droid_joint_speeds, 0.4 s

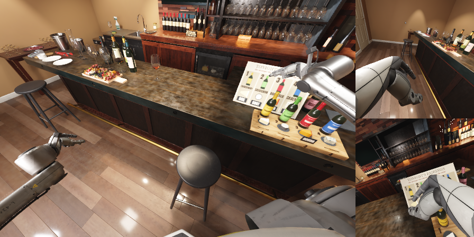R joints -11 78 20 103 51 -46 101, 594 -700 329, 74 34 -58, 41 -91 -2, 8, tips 16 33 134, 17 68 135, 7 47 81, -11 44 72. L joints 21 56 -41 108 6 -51 125, 691 330 87, 51 -49 -70, -70 -72 -1, 29, tips 13 -19 134, 17 -83 136, 7 -47 80, -11 -44 72. Torso joints 930. Base. Head -18 44. Camera 134 -25 633, 68 -23 -69, -31 -95 0

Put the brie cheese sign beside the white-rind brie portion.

[0.01, 0.00, -0.01, -0.01, 0.00, 0.00, 0.00, 0.92, 0.000, 0.000, 0.000, 0.000, 0.000, 0.000, 0.000, 0.000, 0.000, 0.000, 0.000, 0.000, 0.00, 0.00, 0.00, 0.00, 0.00, 0.00, 0.00, 0.71, 0.000, 0.000, 0.000, 0.000, 0.000, 0.000, 0.000, 0.000, 0.000, 0.000, 0.000, 0.000, 0.000, -0.056, -0.129, 0.057, 0.00, 0.00]
